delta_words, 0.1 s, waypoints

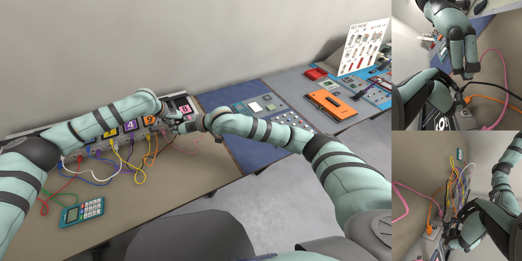R -49 464 345, -32 69 65, -92 -5 -39, 18, tips 14 18 90, 14 60 92, 5 37 63. L -74 495 378, -4 99 9, -92 0 -39, 2, tips 15 -28 90, 15 -48 92, 5 -38 53. Base. Head -9 46. Camera 1331, 2 82 58, 100 -2 0

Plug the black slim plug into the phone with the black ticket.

R left 2 down 3 away 2 tipaway 0t500500500i500499500m500500500 L near 1 tipaway 0 close 2t500497499i501504497m500500501 B500500500 E500499
